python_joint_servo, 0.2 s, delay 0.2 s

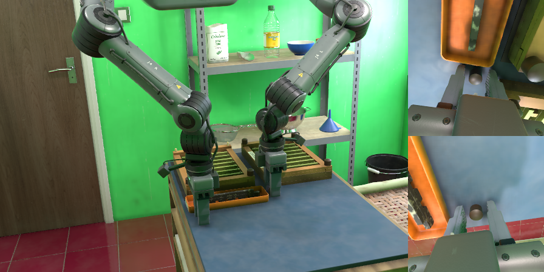R joints 61 10 -117 67 -50 -15 58, 407 -78 26, 0 0 -100, 100 0 0, 35. L joints 51 29 -108 88 -50 -32 52, 317 145 26, 0 0 -100, -100 0 0, 35. Torso joints 692. Base. Camera 1414 -254 594, -93 18 -33, 21 98 -5
right.servo_j([1.057, 0.180, -2.047, 1.171, -0.867, -0.263, 1.019])
right.gripper.move(0.035)
left.servo_j([0.888, 0.509, -1.877, 1.537, -0.871, -0.562, 0.913])
left.gripper.move(0.035)
torso.move(0.692)
base.move(0.000, 0.000, 0.000)

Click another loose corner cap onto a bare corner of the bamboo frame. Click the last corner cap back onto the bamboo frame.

right.gripper.move(0.000)
left.gripper.move(0.000)
